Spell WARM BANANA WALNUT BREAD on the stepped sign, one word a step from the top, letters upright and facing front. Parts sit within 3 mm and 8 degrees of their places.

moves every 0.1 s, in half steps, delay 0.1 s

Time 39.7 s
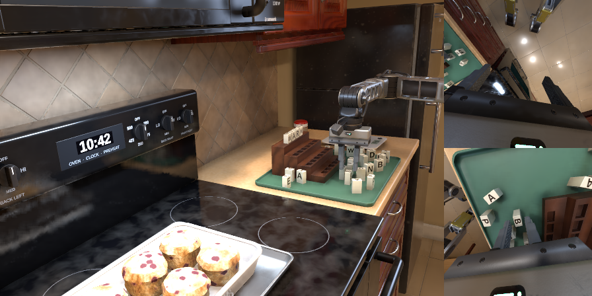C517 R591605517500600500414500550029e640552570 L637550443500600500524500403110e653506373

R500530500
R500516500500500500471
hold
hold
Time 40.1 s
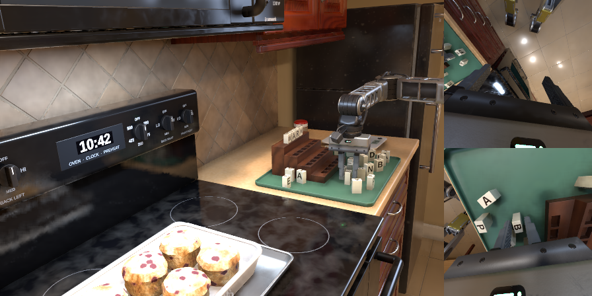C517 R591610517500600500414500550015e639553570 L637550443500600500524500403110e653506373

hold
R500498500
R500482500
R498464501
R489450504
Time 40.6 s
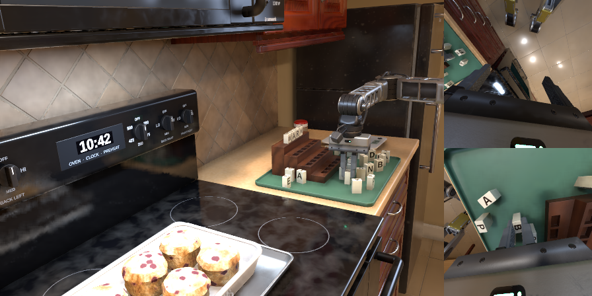C517 R591608517500600500414500550015e640552570 L637551443500600500524500403110e653506373

R474444510500502500500
R450444526500504500500
R426448544500504500500
R406456561500506500500
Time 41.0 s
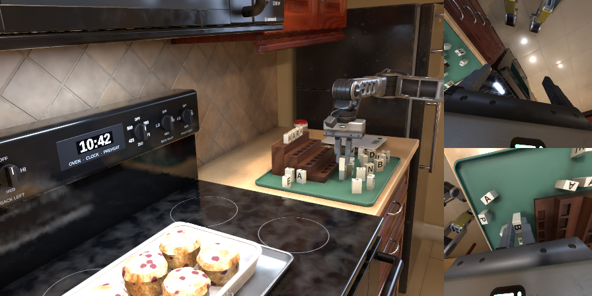C517 R583596521500600500415500552015e636550567 L637550442500600500524500403110e653506373

R394464569500506500500
R401474565500506500500
R417482556501506502500e459482461
R440492541
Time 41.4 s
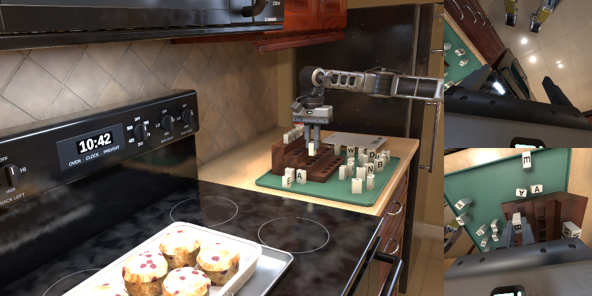C517 R562589535501600499417502556015e627547559 L637551443500600500524500403110e653506373

R464500525504502502500
R484506512
R493508504
R498508501
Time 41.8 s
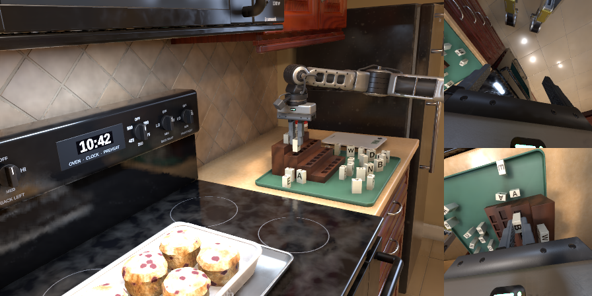C517 R556589539500600500418500557015e624546556 L637551443500600500524500403110e653506373

R500508500
hold
hold
hold
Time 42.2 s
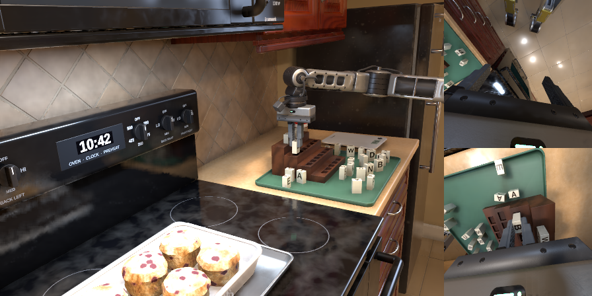C517 R555590539500600501418500557015e624547557 L637551443500600500524500403110e653506373

R500504500498500501500
R503508501
R503516501
R500520500
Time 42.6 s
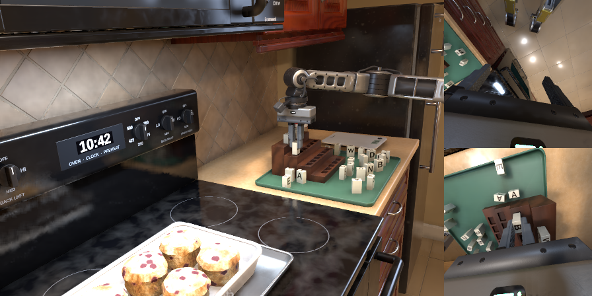C517 R556592540499600500418500557015e625547557 L637550443500600500524500403110e653506373

R500518500
R500510500
hold
hold
R500502500499502498500
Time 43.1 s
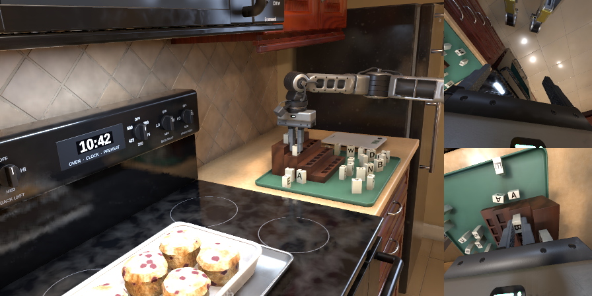C517 R556594539499600500418500557015e625548558 L637550442500600500524500403110e653506373

hold
hold
R500502500500500500511
hold
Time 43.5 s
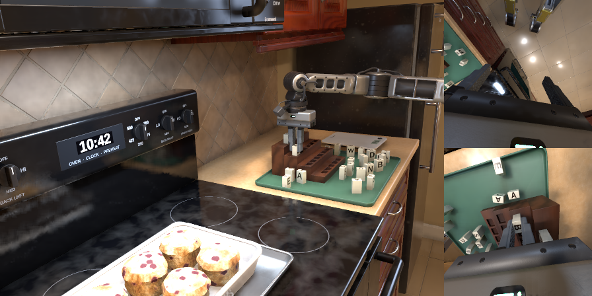C517 R556594539500600500418500558020e625548557 L637551442500600500524500403110e653506373

R500498500
R500480500
R500460500
R502454496500510500500
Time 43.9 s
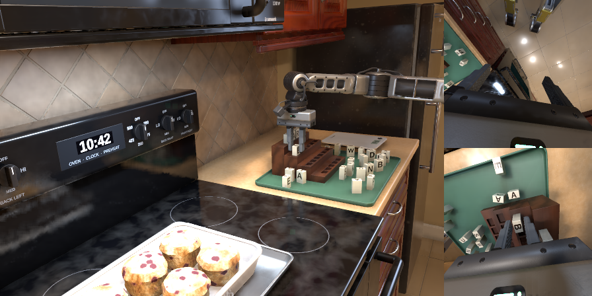C517 R556592540500600500418500558026e625547557 L637551443500600500524500403110e653506373

R506462494500522500495
R512472489500542500500
R517482486500564500500
R519494477500584500500
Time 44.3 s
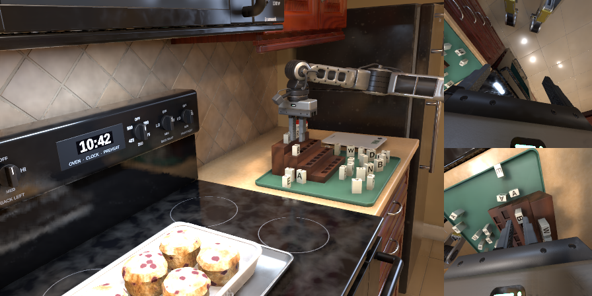C517 R558584538500600500434500575021e626545558 L637551443500600500524500403110e653506373

R518504471500598500500
R513514467499606498500
R505522465499608498500
R497530463502606499500
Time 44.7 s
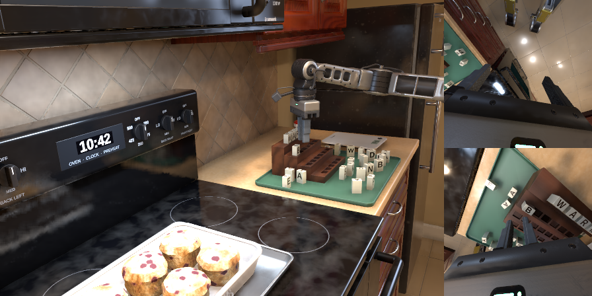C517 R561586532500600499499501600021e626547558 L637550443500600500524500403110e653506373

R493536463502604499500e490504487
R489540469500592500500
R489540476500578500500
R491540484500554500500
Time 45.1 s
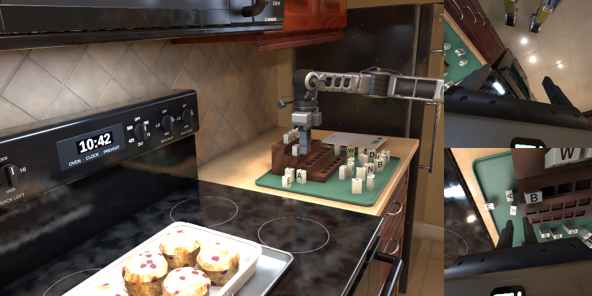C517 R559593525500600500565500576021e623548555 L637551442500600500524500403110e653506373

R494540490500534500500
R496536498498516501500
R500530500
R501520502500500500500
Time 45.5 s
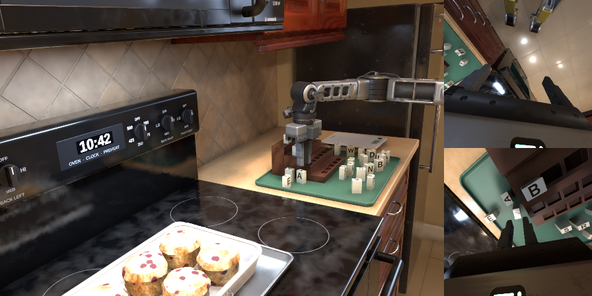C517 R558602523500600500580500560021e623551555 L637550442500600500524500403110e653506373

R500510500
hold
hold
R500500500
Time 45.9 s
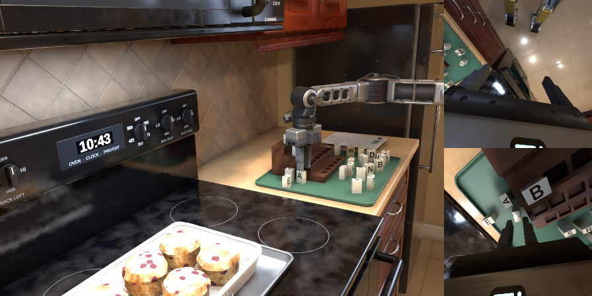C517 R558603523500600500580500560021e622552554 L637551443500600500524500403110e653506373

hold
R500502500
R502506499500502500500
R502512496500504500500
R502520496
R502526499
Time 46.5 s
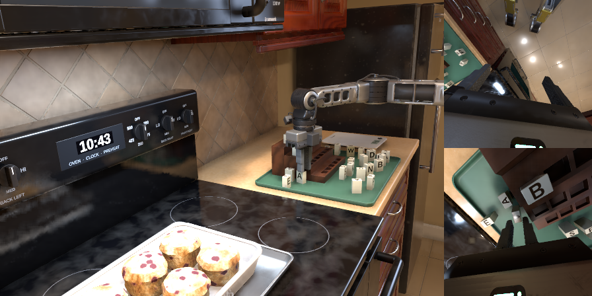C517 R558606522500600500581500559021e623552555 L637550443500600500524500403110e653506373

R503522501
R500512500500500500479
hold
hold
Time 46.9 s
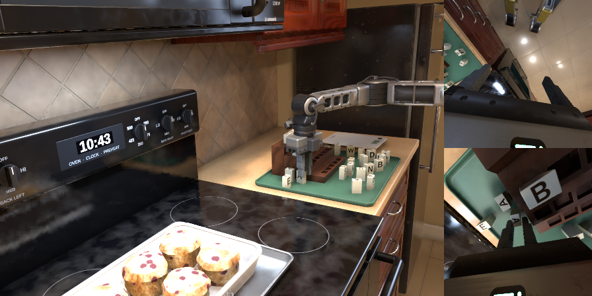C517 R559609522500600500581500559015e623553555 L637550443500600500524500403110e653506373

hold
R500498500
R500476500
R502456499500498500500
R507458496500490500500
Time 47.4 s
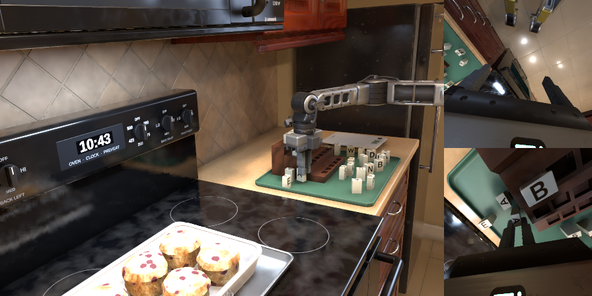C517 R559604522500600500580500559015e623552555 L637551443500600500524500403110e653506373

R514470492500478500500
R526456490500458500500
R537434493500436500500
R538424518500414500500
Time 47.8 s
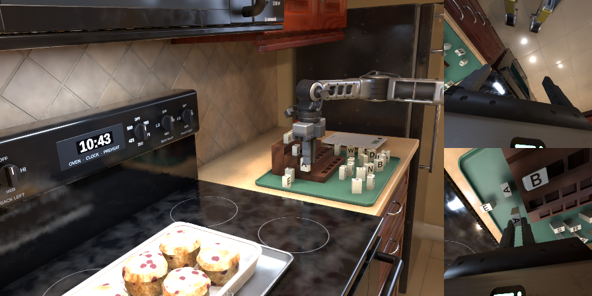C517 R564594520500600500559500581015e625549557 L637551443500600500524500403110e653506373

R527430547499400498500
R508444567499396498500
R495458572500394500500
R486474572500392500500e512486509
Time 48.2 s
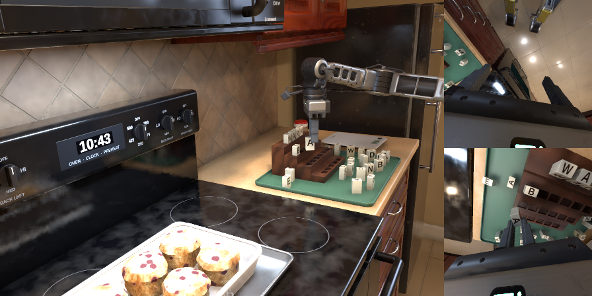C517 R567582533500600500488500599015e630546562 L637551443500600500524500403110e653506373

R482488570500394500500
R482500561500406500500
R483508551501420502500
R488510535501444502500
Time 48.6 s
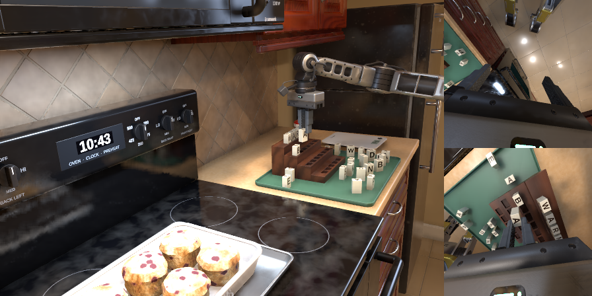C517 R563581546500600500428500569015e630545562 L637551443500600500524500403110e653506373

R492512523500466500500
R496528509500484500500
R499544503
R500538500
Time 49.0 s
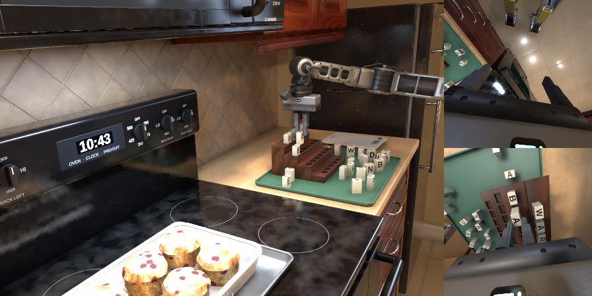C517 R562587549500600500418500557015e631547563 L637551442500600500524500403110e653506373

R500518500500500500500
hold
hold
R500500500
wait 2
R500504500
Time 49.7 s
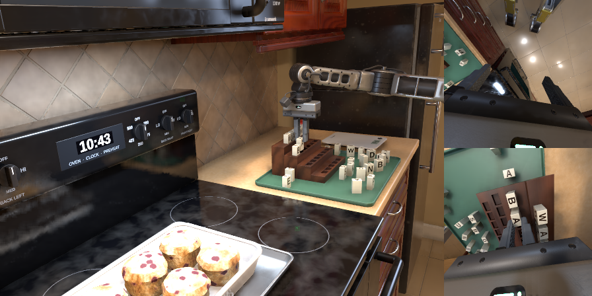C517 R562589549500600500418500557015e631547563 L637551443500600500524500403110e653506373

R500508500
R500516500
R500520500
R500516500
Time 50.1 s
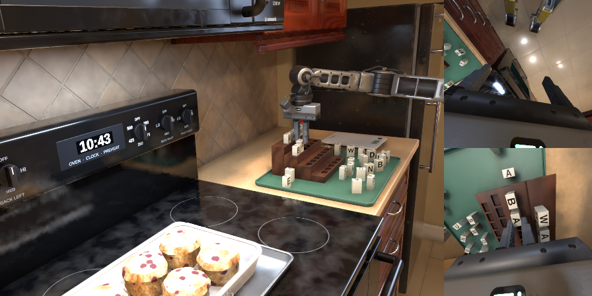C517 R562592549500600500418500557015e631548564 L637551443500600500524500403110e653506373

R500510500
hold
hold
R500504500500500500500
hold
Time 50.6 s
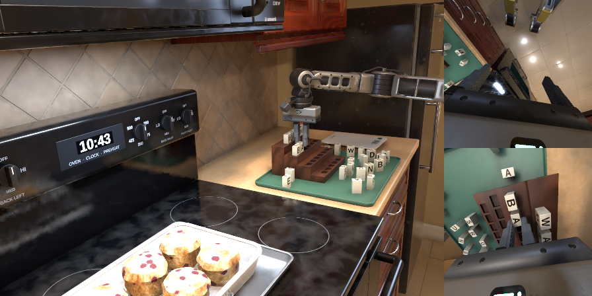C517 R562593549500600500418500557015e632549564 L637550442500600500524500403110e653506373

R500504500500500500514
hold
R500502500
hold
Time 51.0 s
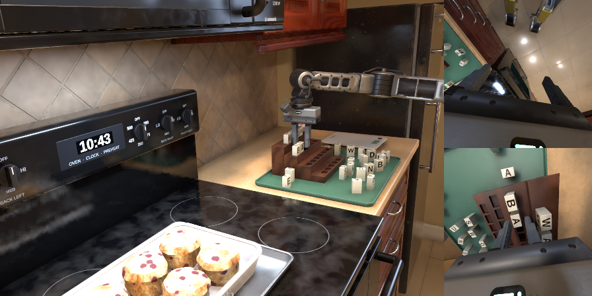C517 R562594549500600500418500557029e632549564 L637551443500600500524500403110e653506373

R500496500
R500480500
R503466501
R509468504500498500500
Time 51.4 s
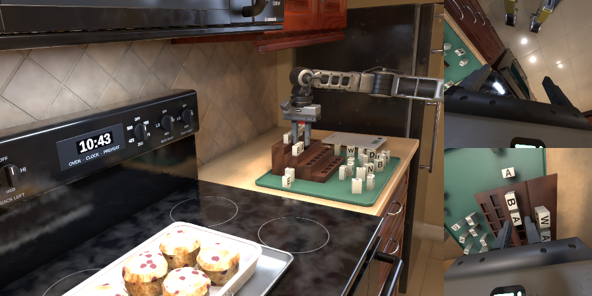C517 R562590549500600500418500557029e632548564 L637550443500600500524500403110e653506373

R520480511500494500500
R541494523500490500500
R559504535500486500500
R574508552500482500500
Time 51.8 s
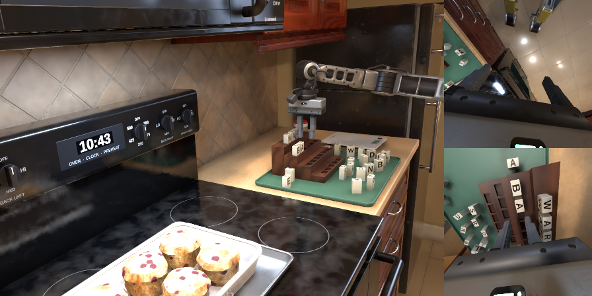C517 R570588553499600500414499551029e639548569 L637551442500600500524500403110e653506373

R580510567499478498500
R577516578499478498500
R569520585500478500500
R554524579500480500500
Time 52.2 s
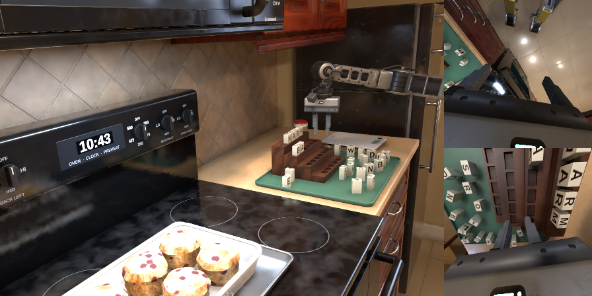C517 R586591569499600500407500537029e657550578 L637550443500600500524500403110e653506373

R541528569502482499500
R526536550501488497500
R513540532500494500500
R506540515500496500500
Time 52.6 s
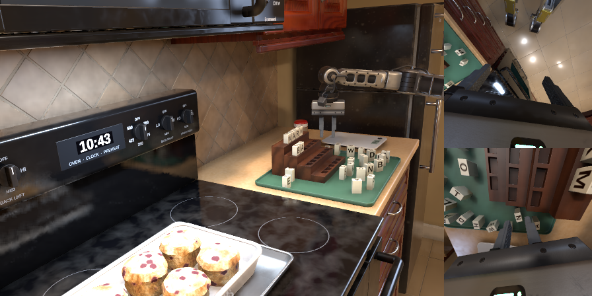C517 R592598580500600500404500528029e664551580 L637551443500600500524500403110e653506373

R502536503
R499524498
R499512498
R500504500
